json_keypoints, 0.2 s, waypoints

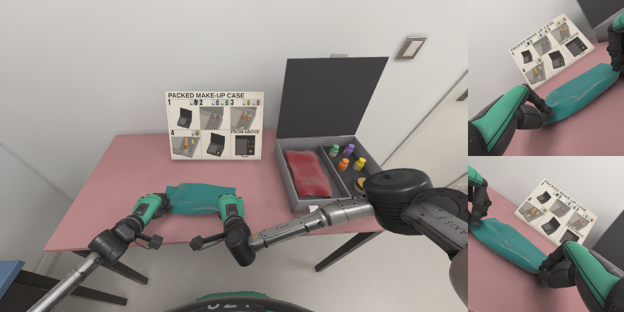R 397 17 38, 39 12 -91, 92 6 39, 0, tips 16 40 125, 22 51 126, 4 48 123, -13 46 122, -28 49 109. L 409 213 37, 37 -19 -91, -91 14 -40, 0, tips 13 -47 123, 24 -44 124, 6 -59 125, -10 -43 56, -22 -42 51. Base. Head -3 44. Camera 95 -4 614, 70 -4 -72, -5 -100 0
{"right": {"points": [350.6, 2.7, 147.4, 387.7, 16.7, 33.7, 406.1, 17.8, 41.6], "thumb": [15.7, 39.5, 124.8], "index": [21.6, 51.0, 125.9], "middle": [3.9, 48.2, 123.3], "ring": [-12.5, 46.5, 121.8], "little": [-28.0, 49.4, 108.7]}, "left": {"points": [364.9, 235.8, 145.8, 400.2, 214.5, 32.7, 418.3, 211.8, 40.6], "thumb": [12.5, -47.4, 123.2], "index": [23.6, -44.2, 123.6], "middle": [5.6, -58.7, 124.9], "ring": [-10.4, -43.2, 55.8], "little": [-21.9, -42.3, 50.9]}, "base": [0.0, 0.0, 0.000], "head": [-0.052, 0.769]}

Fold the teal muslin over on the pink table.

{"right": {"points": [325.8, 3.5, 138.5, 368.3, 17.9, 26.8, 386.2, 18.9, 35.6], "thumb": [19.5, 72.5, 108.2], "index": [19.1, 31.1, 117.2], "middle": [4.8, 43.8, 120.5], "little": [-27.8, 50.1, 108.7]}, "left": {"points": [341.5, 236.9, 137.6, 381.7, 215.4, 26.1, 399.5, 212.7, 34.8], "thumb": [16.6, -59.8, 118.1], "index": [21.3, -39.5, 121.6], "middle": [5.6, -52.1, 122.3], "ring": [-10.6, -43.5, 55.7], "little": [-21.3, -41.8, 50.8]}, "base": [0.0, -0.1, 0.000], "head": [-0.053, 0.768]}
